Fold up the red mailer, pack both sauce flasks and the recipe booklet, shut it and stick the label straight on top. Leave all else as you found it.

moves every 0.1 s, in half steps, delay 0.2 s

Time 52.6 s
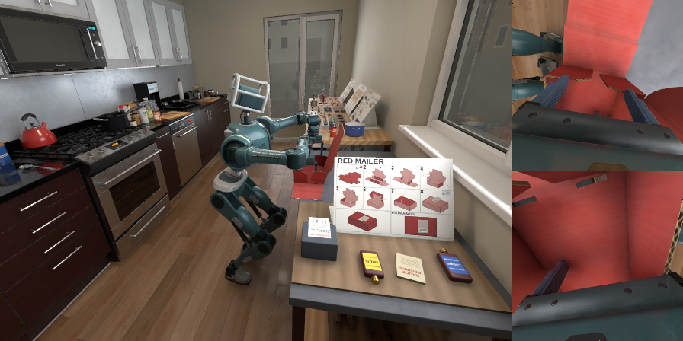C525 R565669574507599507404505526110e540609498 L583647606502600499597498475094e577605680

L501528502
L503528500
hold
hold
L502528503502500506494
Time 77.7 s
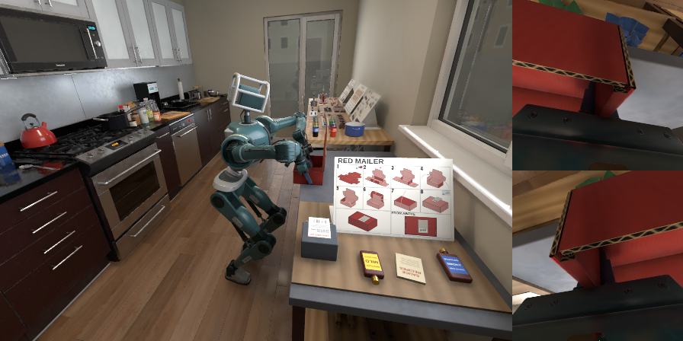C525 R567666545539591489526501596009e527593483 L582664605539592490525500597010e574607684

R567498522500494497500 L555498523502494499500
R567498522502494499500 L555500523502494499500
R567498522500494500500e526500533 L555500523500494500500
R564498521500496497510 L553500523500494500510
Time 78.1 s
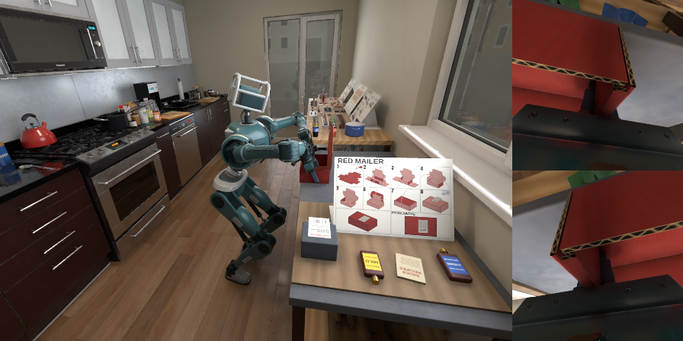C525 R579666549540591490523501597009e530594486 L592664609539592491522500598009e572607688

R540498512500498497503 L533500513502496499503
R515500503502500499511 L511500504500498497514
L501502502
hold
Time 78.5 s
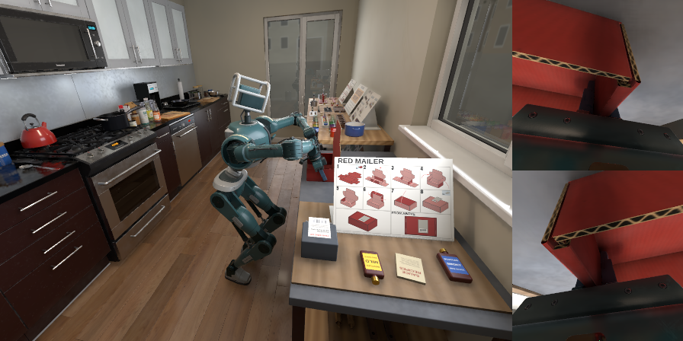C525 R589665552540591491520500598012e535595492 L600664613539592492519500598012e570608691

hold
L500504500500500500500
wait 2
R500498500 L500500500e500492497
R500490500e501488502 L500490500e500484500
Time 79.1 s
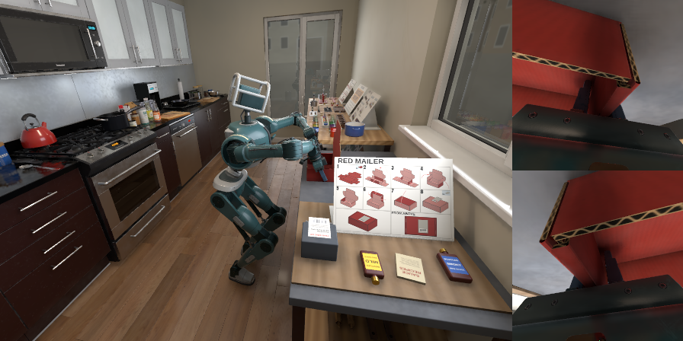C525 R589665552540591492521500598024e535595492 L600664613540591492519500598024e570608691

R500476500e501474502 L500478500e500474500
R500464500e501462502 L500464500e500464500
R500456500e500456500 L500456500e500456500
R500446500e498450501 L500446500e500450500
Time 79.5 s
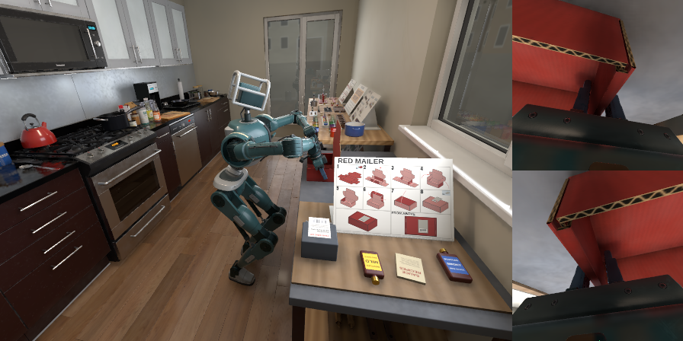C525 R589662552540591492521500598024e535592492 L600661613540591492519500598024e570605691

R500446500e498452501 L500446500e500454500
R500454500e500458500 L500452500e500458500
R500458500e500458500 L500456500e500458500
R500460500e500458500 L500460500e500456500
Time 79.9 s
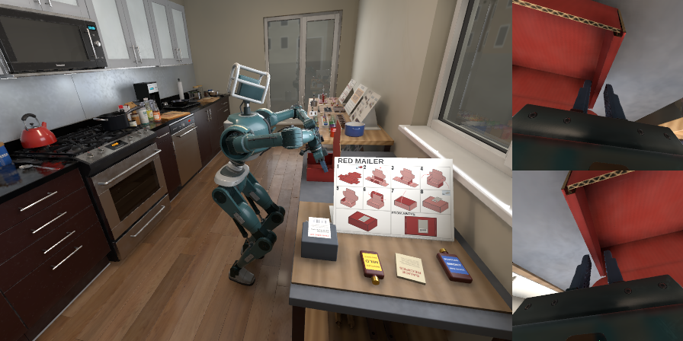C525 R589651552540591492521500598024e534582492 L600649613540591492519500598024e570595691

R500460500e500460500 L500462500e500458500
R500462500e501462502 L500462500e500460500
R500462500e500462500 L500462500e500462500
R500462500e500462500 L500462500e500462500
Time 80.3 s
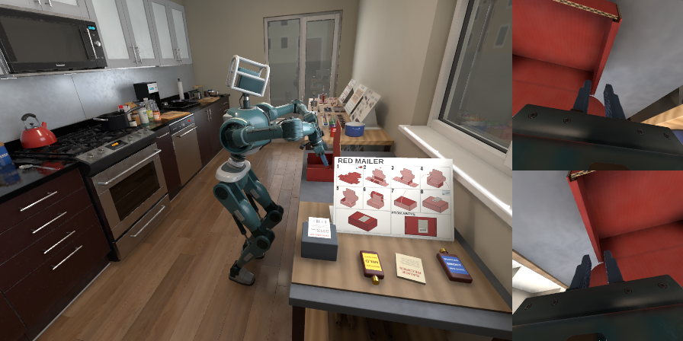C525 R589642552540591492521500598024e534573492 L600640613540591492519500598024e570586691

R500462500e500460500 L500462500e500462500
R500462500e500460500 L500460500e500462500
R500462500e500462500 L500462500e500462500
R500462500e500462500 L500464500e500462500
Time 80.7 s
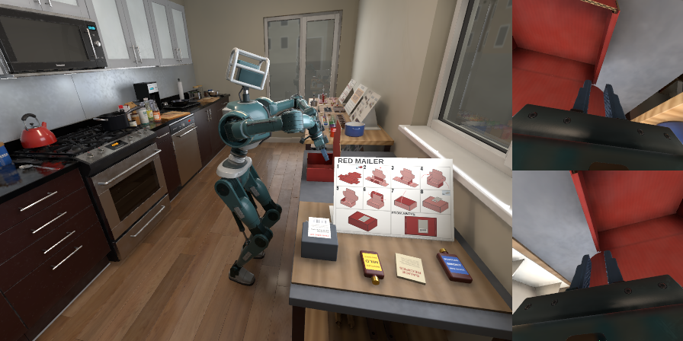C525 R589633552540591492521500598024e534565492 L600632613540591492519500598024e570577691

R500464500e500464500 L500466500e500462500
R500472500e503468500 L500472500e502466499
R500484500e503476500 L500482500e502474499
R500494500
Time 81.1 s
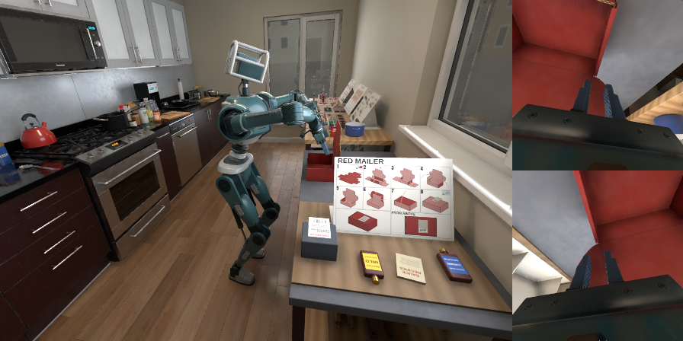C525 R589625552540591492521500598024e534557492 L600624613540591492519500598024e570569691

hold
hold
hold
hold
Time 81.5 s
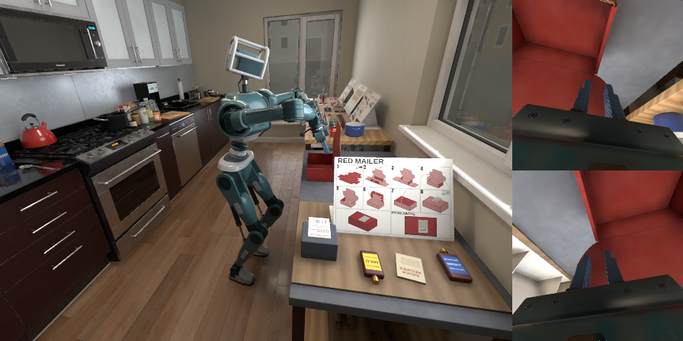C525 R589624552540591492521500598024e535554492 L600623613540591492519500598024e570566691

R467500460503518508503
R433500420505538514507
R416500401508548517500e438494429
R417502402508548517504e431496430
R418502404509548518500e423498433
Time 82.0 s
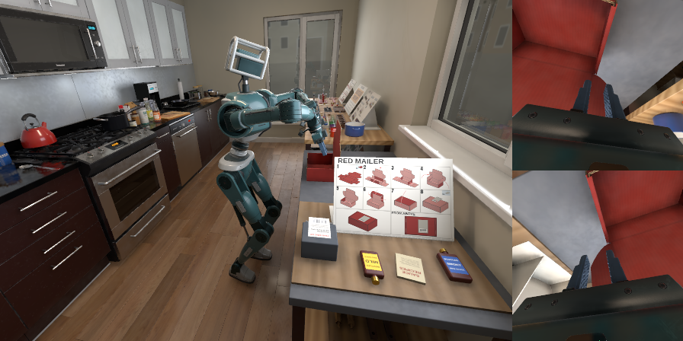C525 R582624544534593488533499594031e530554486 L600623613540591492519501598024e570566691

R417502405509548518504
R416500403508550517500
R417500405508548517504
R418500407509548518500
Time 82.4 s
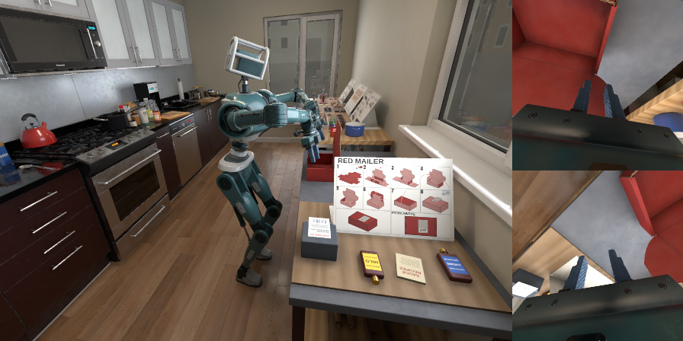C525 R565624524518597485564500577039e514553472 L600623613540591492519501598024e570566691

R417500405509548518504e394514461
R415500406508548517500
R416500408508548517504
R413500410507548515500
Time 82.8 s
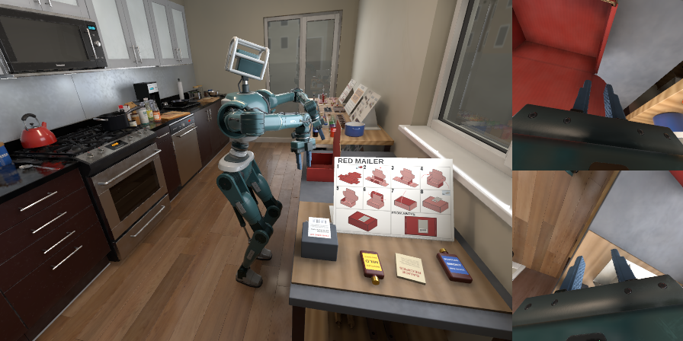C525 R547624504501599488587505550047e492557461 L600623613540591492519501598024e570566691

R413500413503548513503
R414500425499546508500
R419500434498544504503
R418500442496540501500
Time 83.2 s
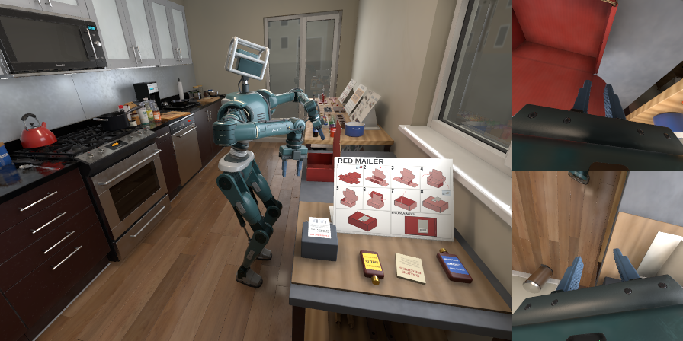C525 R528624486488599495598513517054e467564457 L600623613540591492519500598024e570566691

R417500445492538499503
R414500448490540497500
R415500452489540496504e403550547
R416500453489538496500e412542553
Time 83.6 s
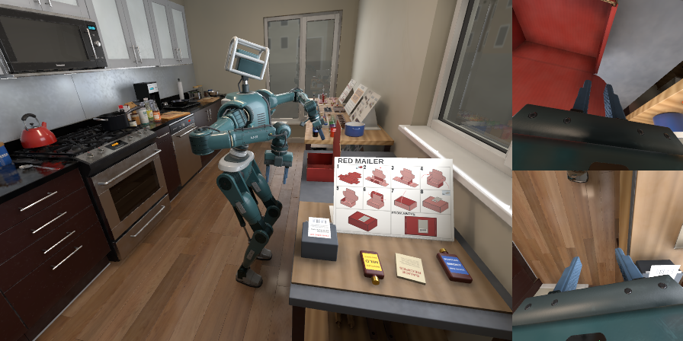C525 R511624473486599496598513487060e445572462 L600623613540591492519501598024e570566691

R416502453491538495503e416518557
R413502453489538496500e418488561
R412500452489540496503e426476562
R414498450489540496500e436484562
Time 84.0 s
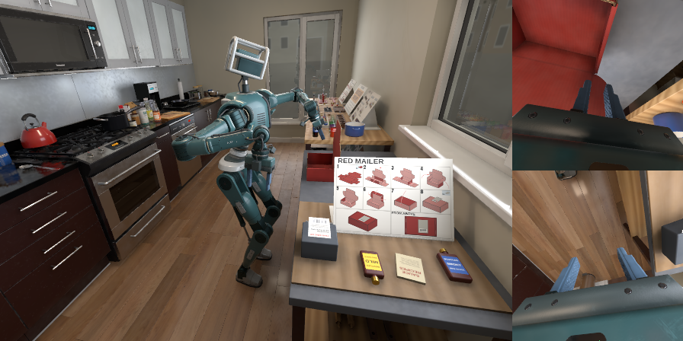C525 R493624463489599493591507458067e425580473 L600623613540591492519500598024e570566691

R415500452489538496503e448502560
R415500452488538494500
R413500453488538494503
R411500453489540496500
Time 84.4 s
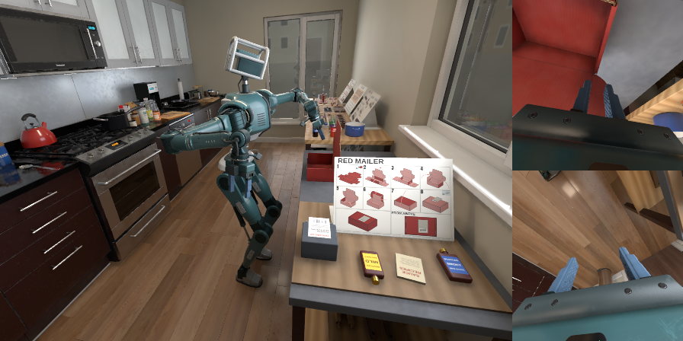C525 R474624453489599489575500433073e411577486 L600623613540591492519500598024e570566691

R413500453491540495504e477510543
R413500453491538495500e481514540
R419500457489536496500e484512535
R449500473493522498500
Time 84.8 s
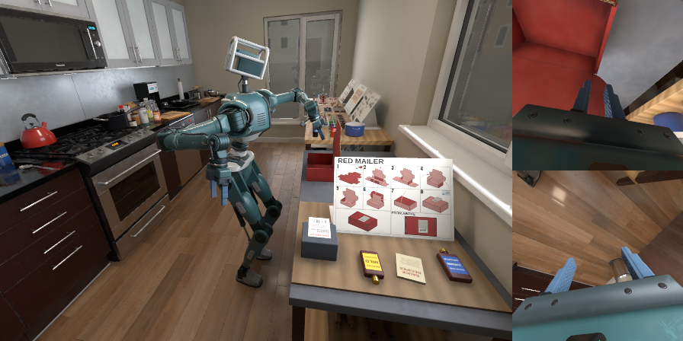C525 R456624443489598484552492415080e404579498 L600623613540591492519500598024e570566691

R481500489497508500500
hold
hold
hold
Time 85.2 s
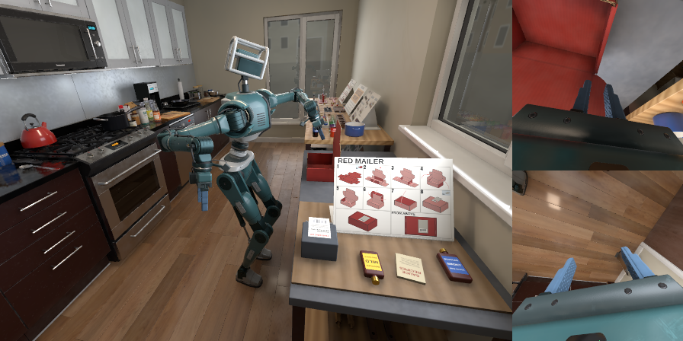C525 R445624437489598481537486408080e402580502 L600623613540591492519500598024e570566691

B499498502
B497496507
B495493512
B494490517
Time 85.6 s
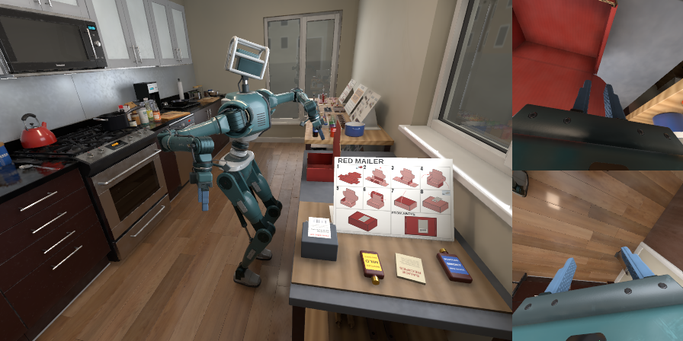C525 R445624436489597481537486408080e402580502 L600623613540591492518500598024e569566691

B493486521
B492483526
B490481530
B489479534
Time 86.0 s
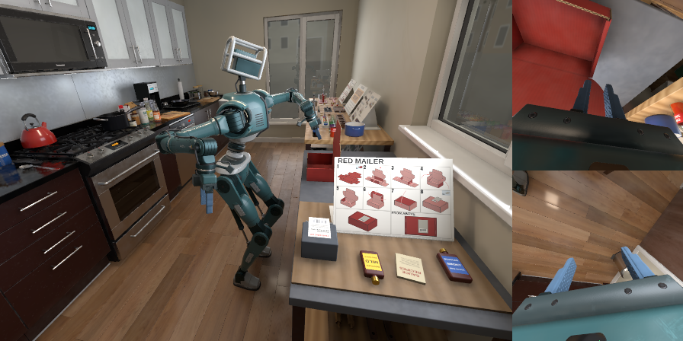C525 R450624431490597480542486410080e403580495 L595623616540591494513501599024e561566692

B487476539
B486473543
B485471546
B485468549
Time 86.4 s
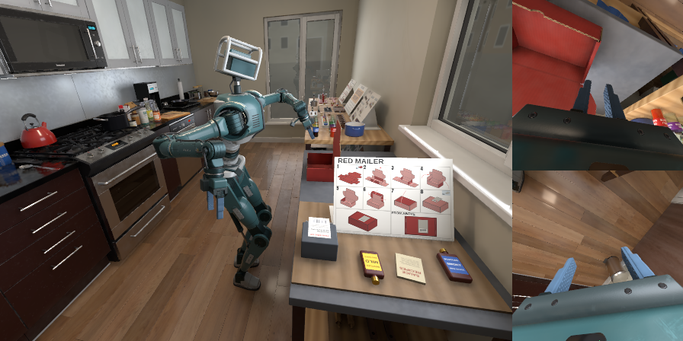C525 R460624421492597479552486415080e406580481 L584623621541591499502501600024e543566692

B484466553
B482465556
B482464557
B481462560
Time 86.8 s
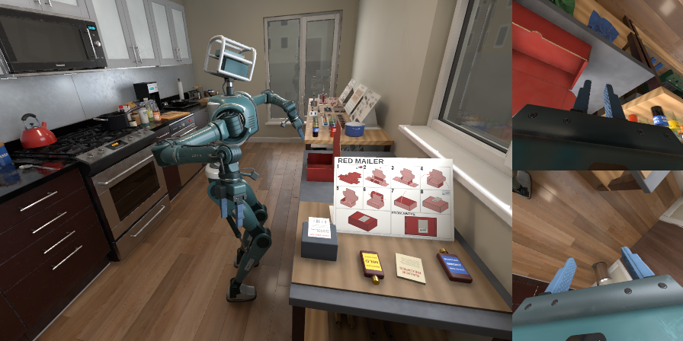C525 R475624409495598478564486424080e412580461 L568623625540591505487500599024e518566690

B481461562
B480460563
B480459564
B480458565
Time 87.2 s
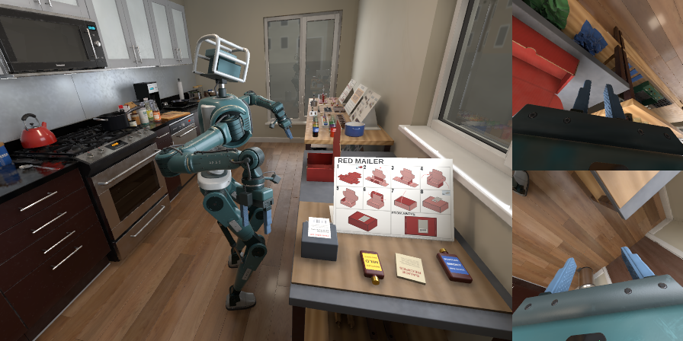C525 R496624398499598478576486437080e424580438 L548623627539591512470501595024e487566683

B480458565
B480459565
B480459565
B480459564
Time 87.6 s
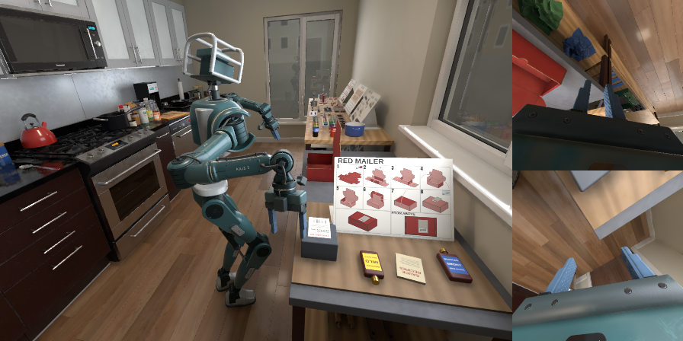C525 R519624391503598478587486453080e442580416 L527623625536591519452501588024e457566668

B481460563
B481461561
B482462559
B482464557
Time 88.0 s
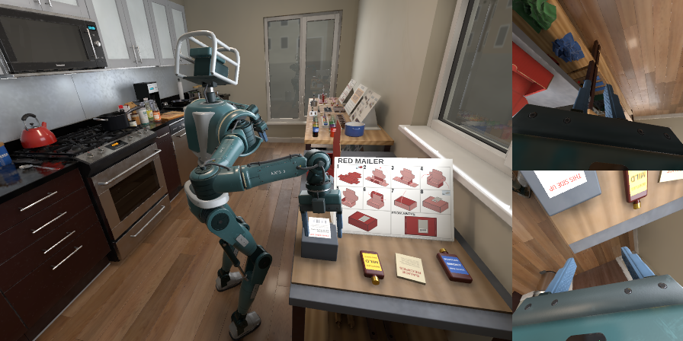C525 R544624388507598479594486470080e463580398 L506623620532591526436500577024e430566648

B483466555
B483467552
B485469548
B486471545
